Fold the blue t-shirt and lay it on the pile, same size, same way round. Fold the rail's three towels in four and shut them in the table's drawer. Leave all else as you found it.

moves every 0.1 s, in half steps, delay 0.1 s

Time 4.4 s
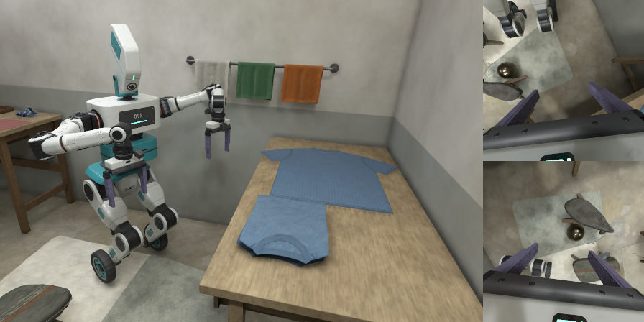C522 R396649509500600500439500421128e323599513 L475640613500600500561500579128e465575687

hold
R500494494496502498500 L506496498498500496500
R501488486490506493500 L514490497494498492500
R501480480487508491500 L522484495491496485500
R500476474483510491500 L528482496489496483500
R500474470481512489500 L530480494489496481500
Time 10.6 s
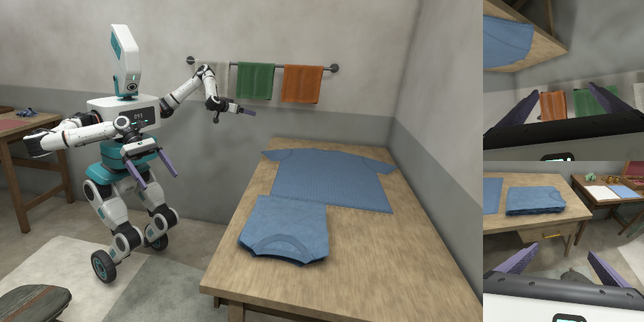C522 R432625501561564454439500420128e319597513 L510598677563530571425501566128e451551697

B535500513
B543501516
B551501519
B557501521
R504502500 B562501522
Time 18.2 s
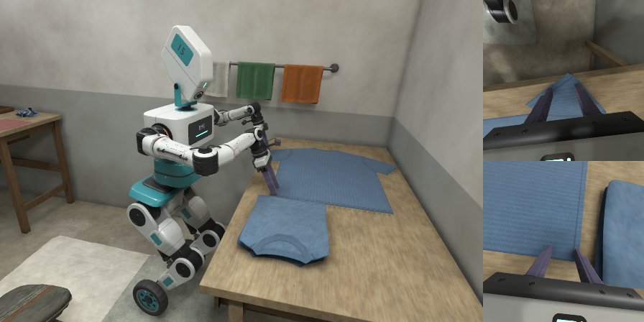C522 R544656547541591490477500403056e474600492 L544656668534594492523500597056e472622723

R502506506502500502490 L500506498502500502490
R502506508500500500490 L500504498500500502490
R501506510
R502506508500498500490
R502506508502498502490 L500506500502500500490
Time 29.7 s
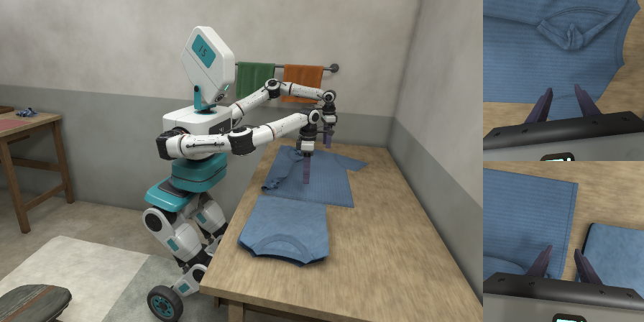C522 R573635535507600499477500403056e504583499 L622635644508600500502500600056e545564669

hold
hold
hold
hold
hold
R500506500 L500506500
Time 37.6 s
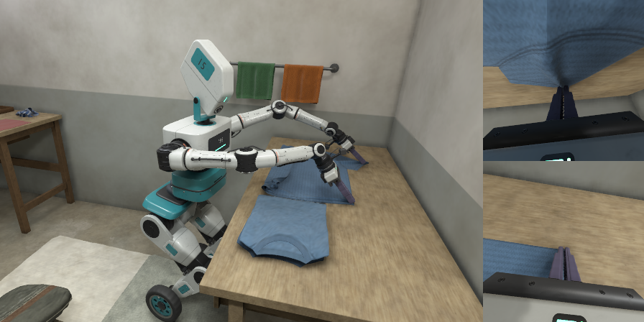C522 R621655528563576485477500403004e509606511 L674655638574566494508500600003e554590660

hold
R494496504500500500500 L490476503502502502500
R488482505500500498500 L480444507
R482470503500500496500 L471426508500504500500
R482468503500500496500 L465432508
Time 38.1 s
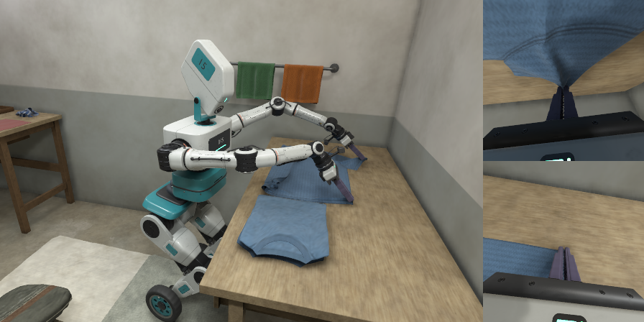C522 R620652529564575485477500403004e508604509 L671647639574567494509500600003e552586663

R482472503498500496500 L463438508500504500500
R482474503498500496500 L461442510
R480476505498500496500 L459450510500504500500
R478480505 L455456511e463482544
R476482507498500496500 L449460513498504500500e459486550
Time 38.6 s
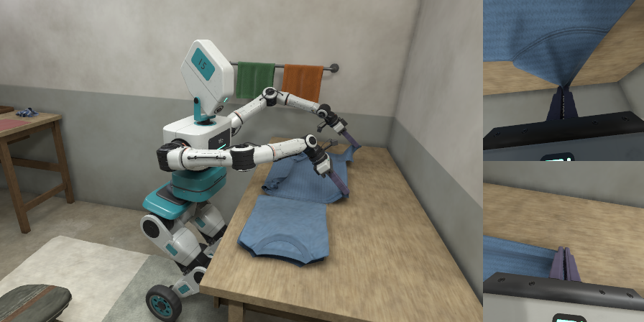C522 R614645530567572484477500403004e505599502 L660631641574567491512500599003e542575673

R474482506498500494500 L443462515498506500500e453486553
R470484506498500494500 L435464516500508498500e447492557
R467484508498500494500 L429468518500508498500e442500561
R465486508498500494500 L425474518500506500500e442512563
R465488508498500494500 L425476518500506500500e444522561
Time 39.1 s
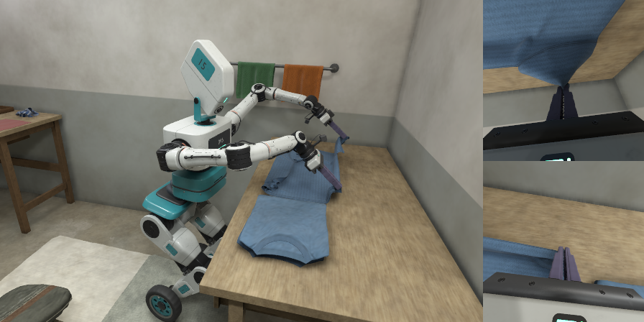C522 R606640532571568483477500403004e502596495 L643621645575565486518500598003e528573688

R470492506498500494500 L429484518500506500500e447532557
R472496506498500494500 L435492518500506498500e451540551
R474500506498500496500 L441502516e457544546
R476504507498500498500 L445512515e464546540
R476508505498500498500 L447522515500500500500e462542534
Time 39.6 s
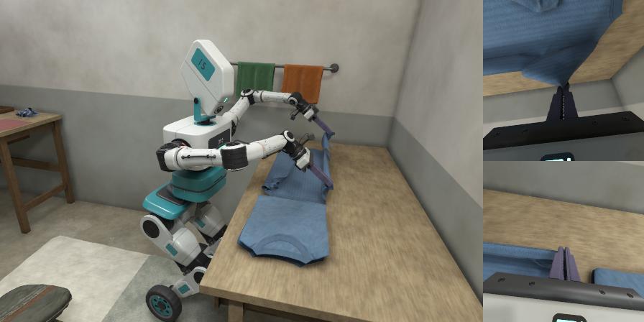C522 R598639534575564482477500403004e498594489 L624618650575563482523500597003e514583704

R478512505500500498500 L449530513e458526526
R480514505500500498500 L451534511500500498500e449500517
R480516505498500498500 L455536513
R482514505498500496500 L459540512
R484514503 L463540510500500500500
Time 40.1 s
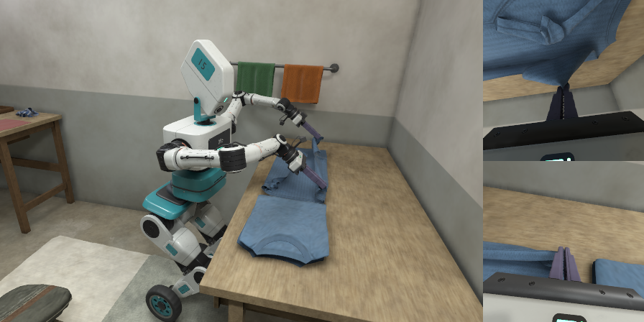C522 R592642535577561482477500403004e496594487 L611627653577562482523500597003e501587710

R486514501500500498500 L465538508500500498500
R488514503 L467536508
R490514503498500498500 L471538508500500500500
R490514503 L474538506498500498500
R490516503500500498500 L476540507
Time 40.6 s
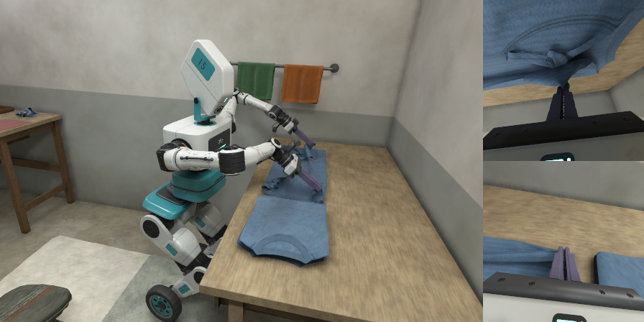C522 R588646536578559482477500403004e496596485 L602637655577561482523500597003e491583711

R490516501500500498500 L478542507
R492516502498500498500 L482542505500500498500
R494514502 L484540503
R496508502500500498500 L492526502
hold
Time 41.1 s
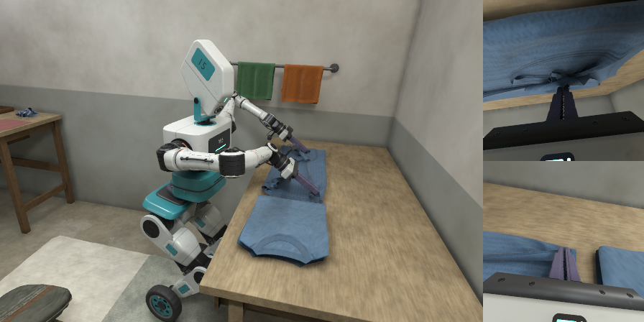C522 R586650537580558481477500403004e496598485 L597648656579559481523500597003e487586712

hold
hold
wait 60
R500502498500500500510 L498502500500500500510
R498504498500500500516 L498502500500500500517
R496506498 L498502500
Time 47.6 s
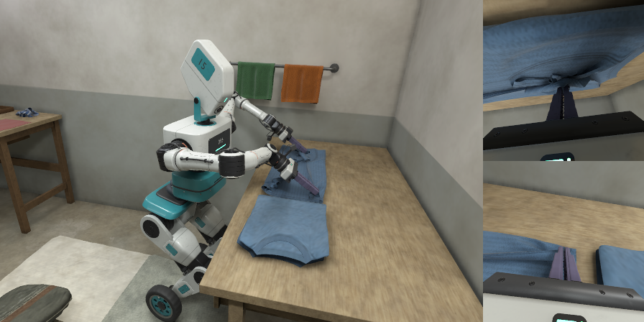C522 R586650536580558482477500403006e496599484 L597649656579559481523500597003e487586712

R496506498 L496504502
R492508500500500502500 L492504502
R488508501500500504500 L490504501502500502500
R482506501500500504500 L486504503502500504500
R478504503502500504500 L480504505502500506500
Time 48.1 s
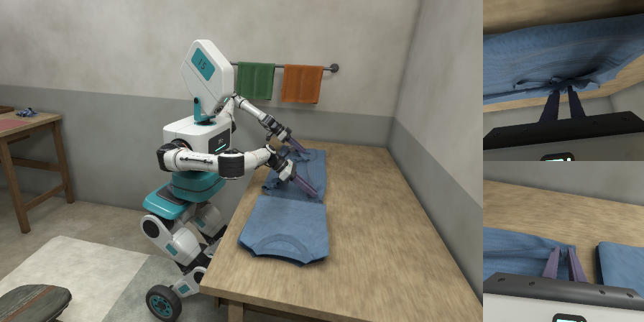C522 R583652536579559481477500403020e495599483 L594650657578560482523500597020e485585712

R474504504502500508500 L472502506501500510500
R469502508501500510500 L467498508501500512500
R467500508503500512500 L467496508503500512500
R467498508503500512507 L470494506503500514507
R470490506503502514500 L476488505505500516500e489466479
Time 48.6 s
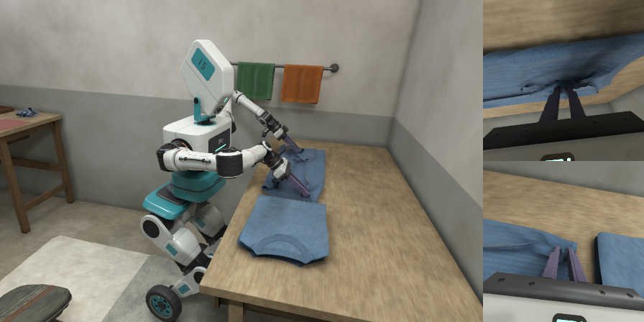C522 R576652538573566483477500403020e494597483 L587649659572568483523500597020e480577708

R474478506505502518515 L484480503505500518514e496488492
R476462505505500520500 L486468497505500520500e502494496
R476446505505500520507 L486456493505500522508e508496498
R478432503505500518500 L487448489505500522500e519512509
R482430503503500518500 L491448489503500520500e529516512
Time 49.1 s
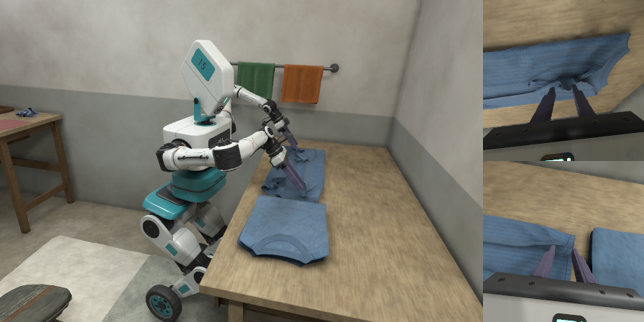C522 R568642539561578486477500403042e492591483 L582640658558581487523499597042e479571705

R488456501501500512500 L494466494501500512500
R496486502 L498490498
hold
hold
hold
R500498500
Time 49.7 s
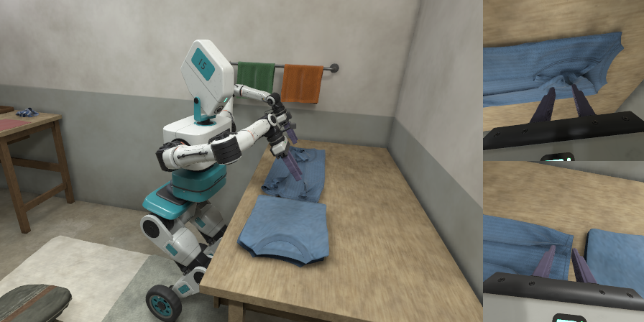C522 R566634540556582486477500403042e491585484 L581635657552585488523500597042e483573706

R500490500e500496498 L500490500e500492502
R500474500e500480498 L500474500e500476502
R500460500e500464498 L500458500e500462500
R500452500e498456500 L500450500e500458500
R500452500e498456500 L500452500e500458500
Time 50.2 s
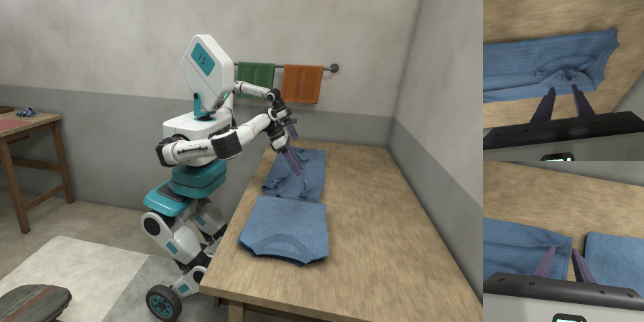C522 R566627540556582487477500403042e491581484 L581628657552585488523500597042e483569706

R500456500e498458500 L500456500e500458500
R500460500e498460498 L500460500e500460500
R500470500e500464498 L500470500e500462500
R500486500e500478496 Le502472500
hold
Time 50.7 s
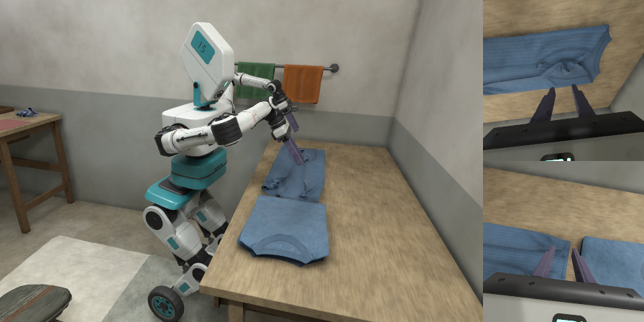C522 R566617540556582487477500403042e491569484 L581617657552585488523500597042e483557706

hold
hold
hold
hold
B500500492
B502500478
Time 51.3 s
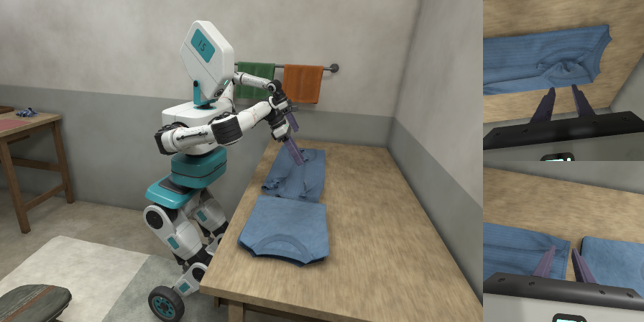C522 R566617540556582487477500403042e491569484 L581617657552585488523500597042e483556706

R500500498 B504500462
L502500496 B506500448
R500500498 L502500496500502500500 B507500439
B508499434
B507499434
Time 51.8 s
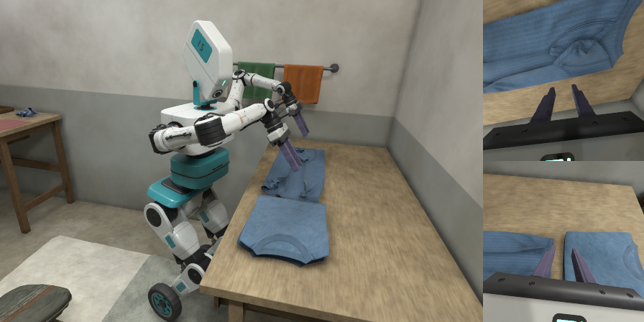C522 R559617521553582478462500408042e476569477 L592617634549585480538500592042e504556698

R498500498 B507500438
B506500447
R502500502 B504500459
B502500475
R500498502500500500500 L500498504 B501500491
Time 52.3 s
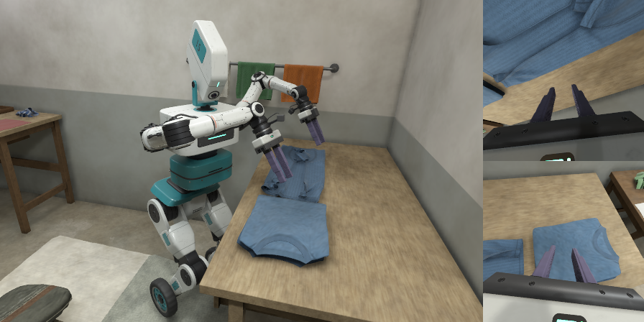C522 R544617495547582467442500419042e453569471 L602617598543585469558500581042e531556680

R502500502 L500500506
hold
hold
hold
hold
L500502500
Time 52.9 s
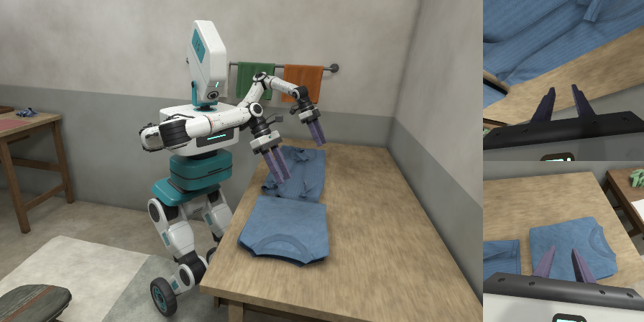C522 R543617495546582467442500419042e453569471 L602617597543585469559500581042e530556680

L500508502498496504500e508512504
L498516502496492508500e515526509
L498524500493490512500e521538511
L496532498491488513500e529550510
L494538492491486515500e535556510
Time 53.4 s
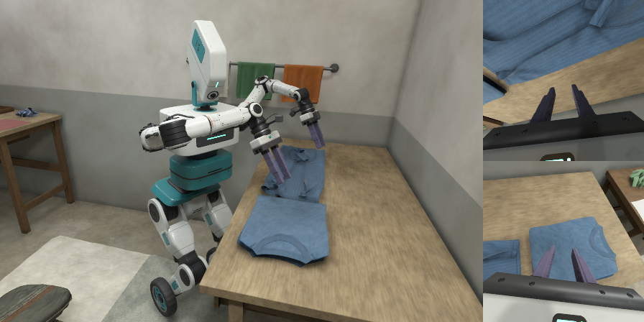C522 R543617495546582467442500419042e453569471 L601621598539586468554507584042e533561682

L493542486493486520500e544562505
L491546479495486522500e552568495
L488548469497486522500e559574487
L484546459499486520500e566574474
L483542449501486518500e571570460
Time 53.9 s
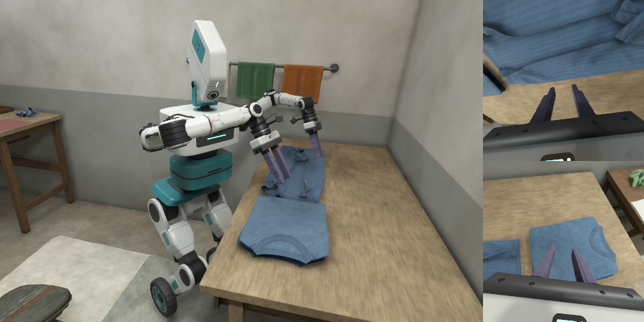C522 R543617495546582467442500419042e453569471 L599634592527591467539521590042e546579682

L481536443505488514500e571558448
L480528437508492508500
Re498500500 L478518431510496503500e569538426
L474506426510502495500e565526416
Re500500500 L474492424513506487500e560504409
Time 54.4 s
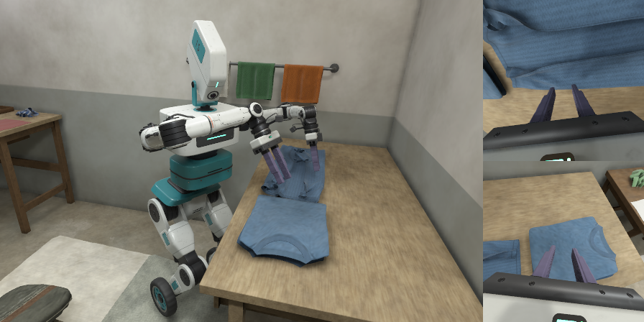C522 R543617495546582466442500419042e453569471 L592641572522594476531517594042e569595661

L476484430513506483500e551492411
Re500498500 L482474439509506479500e539480416
L483472447509504477500e529470422
L489468455508502474500e520464427
L492466463505502476500e514466441
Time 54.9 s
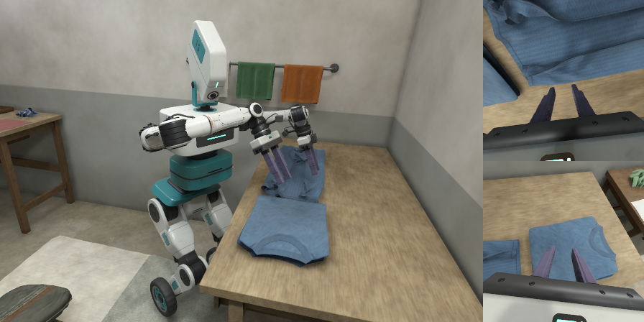C522 R543617494546582466441500419042e453569472 L588635556541590484536500593042e579589638

L496468472503502478500e507470448
L497474478503502482500e504476460
L499480484503500486500e502478470
L498486492501500490500
L498494496
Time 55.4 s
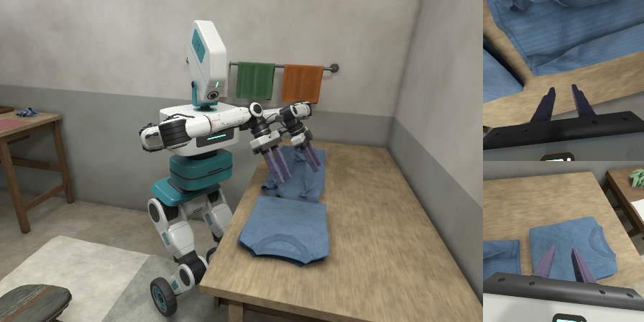C522 R543617494546582466441500419042e453569471 L587628551554583487536492593042e580583629

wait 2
L500500500
hold
R495504512 L502502498
R479514545502496500500 L505504488
R468522574502494500500 L505508478500498502500
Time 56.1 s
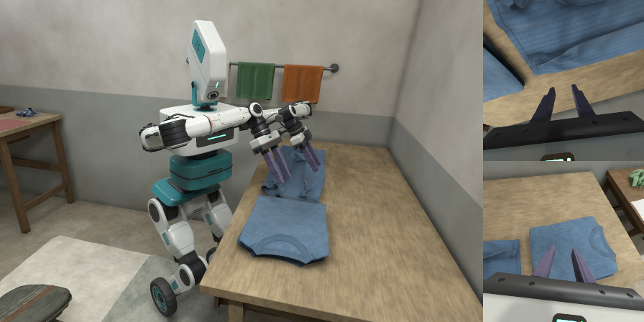C522 R543617495546582467441500419042e453569472 L587628550555583486536492593042e580583628

R463526582504494500500 L506510474500496502500
R467528580504494502503 L505514476500496502503
R471532574504494502500 L503516476
R480532571504494500500 L503516476
R488532563504494500500 L499516476498498502500
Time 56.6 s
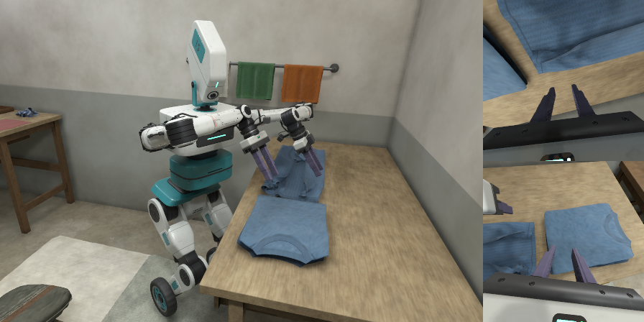C522 R534626518548583472447502415042e460569476 L588632543554583488534492594045e581584620

R494534560504492502500 L497518478
R501534556504494502500 L495522478500498500500
R507536553502494500500 L495524476500496500500
R509536549502494500500 L493526476500496500500
R507538547504494500500 L493528478500496500500
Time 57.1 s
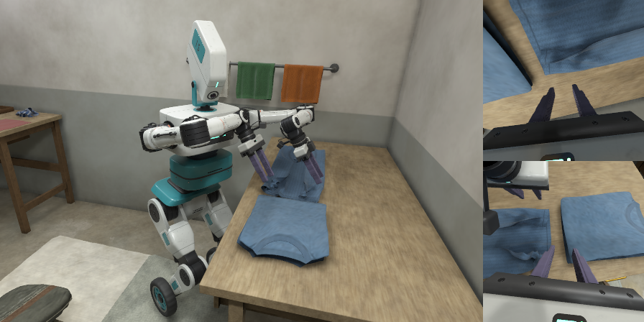C522 R533634533549584476451504413045e468571481 L588637537553584489532493595045e581585614

R507540543504494500500 L493532478
R508540541504494500500 L491534475500498500500
R508540539502494498500 L489536475500498500500
R506536532502494498500 L491532479498498500500
R503522518502496500500 L497518490
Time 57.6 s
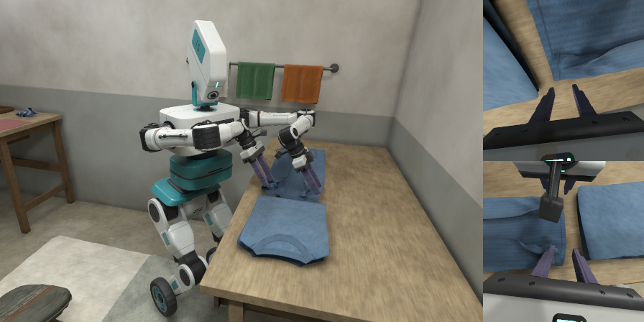C522 R535646545550584482456506410045e477578488 L585647530554584490529492595045e580590605

hold
L500498500500500500500
hold
R500502500 L500502500
R502510498 L500512500
R504520496 L500520500
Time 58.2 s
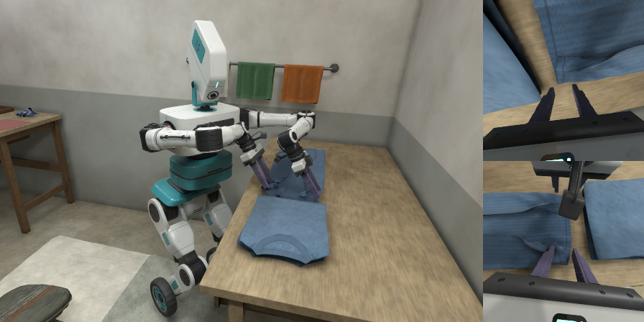C522 R536648547550585483457507410045e477579489 L585648529554584490528493596045e580590604

R506526496 L502526498
R506528498 L502530498
R504526498 L502526500
R504520498 L500520500
R502512498
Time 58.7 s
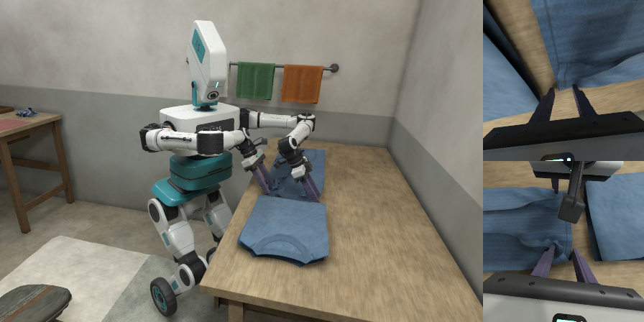C522 R537655546550585483457507410045e478582489 L585655529554584490528493596045e580593604

L500506500
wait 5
R500508498500500502492 L500506500500500502492
hold
hold
hold
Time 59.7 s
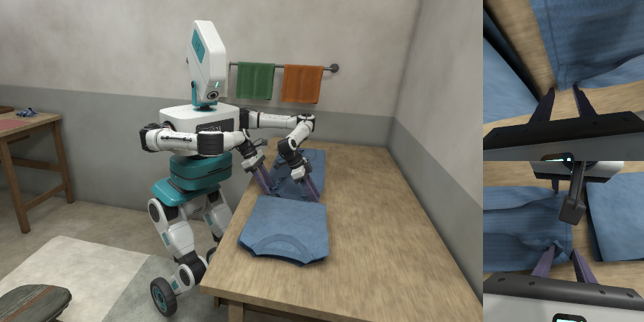C522 R537655546551584482457507410045e478582489 L585655529554584490528492596046e580593604

hold
hold
R500508498500500500492 L500506500500500502492
hold
hold
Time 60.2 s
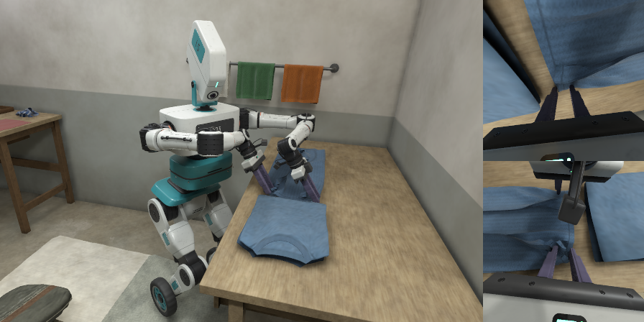C522 R537655546551584483458507410030e478582489 L585655529554584491528492596030e580593604

R500508498500500502492 L500508498498500502490
L500508498498500502490
L500508498500500502500
hold
R498508498500500502491 L500508500500500502493
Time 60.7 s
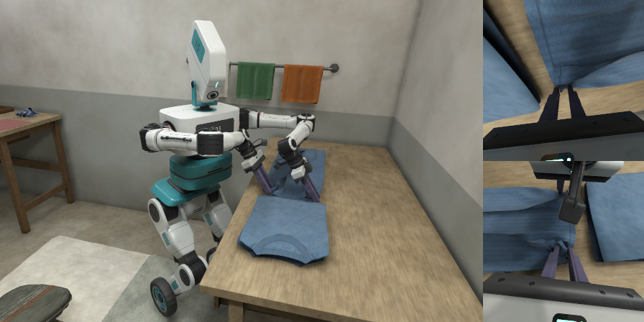C522 R537655546552584483458508410023e478582489 L585655529554584491528492596021e580593604

hold
R498508496
L500508498500500502504
hold
hold
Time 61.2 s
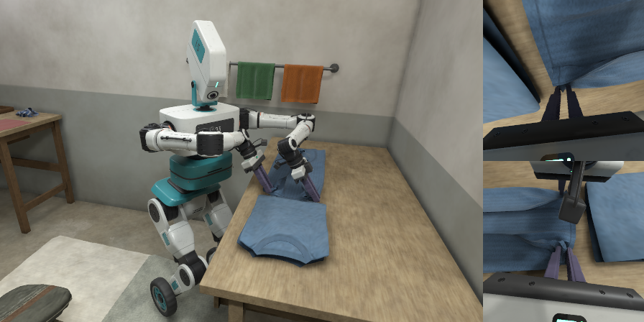C522 R538655546552584483458508410015e478583488 L585655529554584491528492596015e580593604

R498508496500502504493 L500508498500500502493
hold
hold
hold
hold
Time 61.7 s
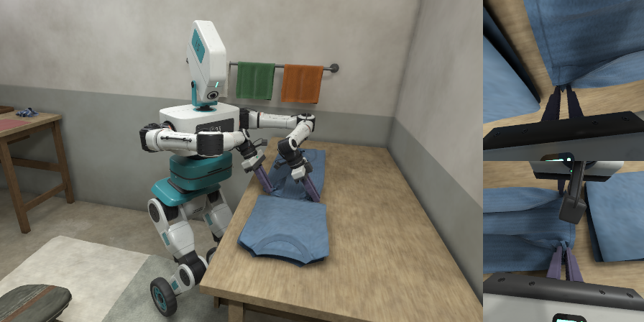C522 R538655546551584483457508410010e478583488 L585655529554584491528492596013e580593603

hold
R498508498498500502495 L500508500
R498508498498500502495
hold
hold
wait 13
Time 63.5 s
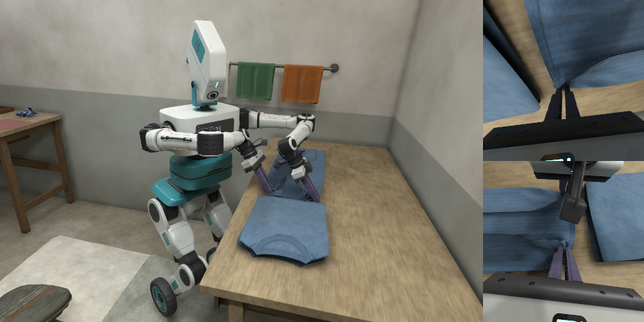C522 R538655546552584483457508410007e478582489 L585655529554584491528493596008e580593604

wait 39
R498484496 L500484498498502500500
R496460494498500504500 L498462496496504500500
R497448490 L498448492496504500495
R497448488498500502500 L499446488496504500500
R497452484496500502500 L497452482
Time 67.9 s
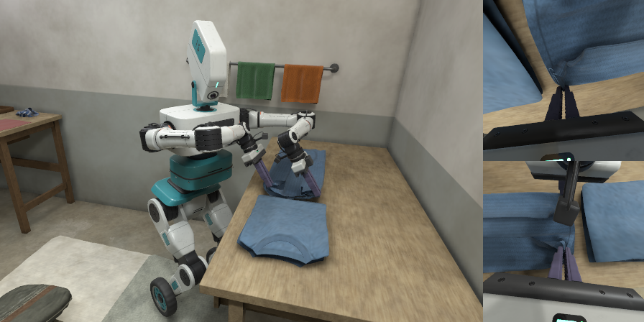C522 R537646545550585482457506410006e476578488 L585647528554583488530495595007e580590605

R495456482496500502500 L495456480496502500500
R492456471496500502500 L496456470494504498500
R488456459494500502500 L494456460494508498500
R485460443494500502500 L487458443494508498500
R482462431494500502500 L486460429492508498500
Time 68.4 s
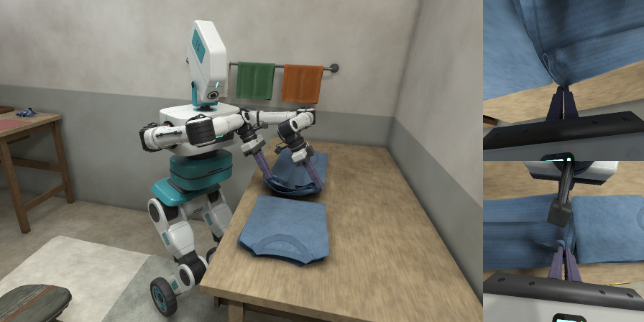C522 R535634536549585478458501409006e471571484 L584634520554582481535499594004e579585601

R481470423494500502500 L485470421492508498500
R481480423494502502500 L485480421490508497500
R481492423494502502500 L483492421490508497500
R481500421492500502500 L481500419492510500500
R479504417492500502500 L481504417492510500500
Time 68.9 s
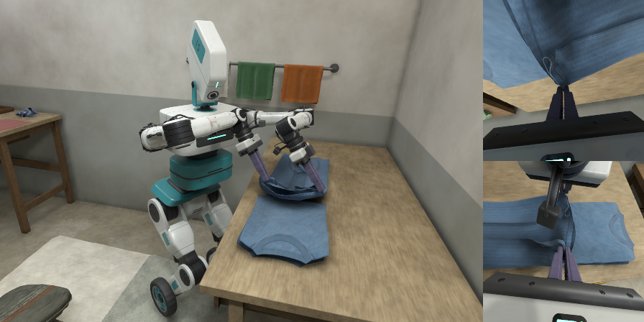C522 R529628513548584473457495410006e452570471 L578628496553580471542505591004e573582584

R479506413492500500500 L481504413490510499500
R479508413494500500500 L481506413490510499500
R479508415494500502500 L481508415492510500500
R479508419492502502500 L481508419492510500500
R480510425492502500500 L483508423490508499500
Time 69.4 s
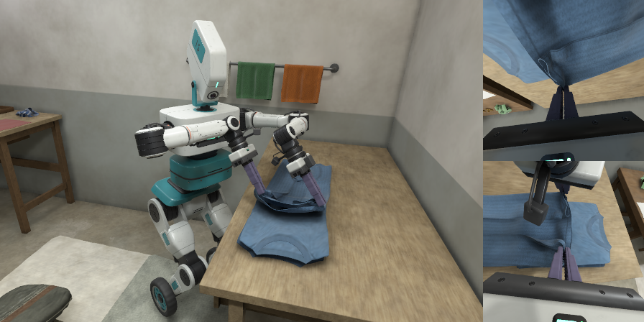C522 R524630492547582469458490410006e437574463 L574630474550578462549511587004e565584572

R482512429494502500500 L484512429490506501500
R484514433494502502500 L484516433492506502500
R484520437494502504500 L486520437492506502500
R486524439494502502500 L488524439492506504500
R486530441494502502500 L487528441492506504500
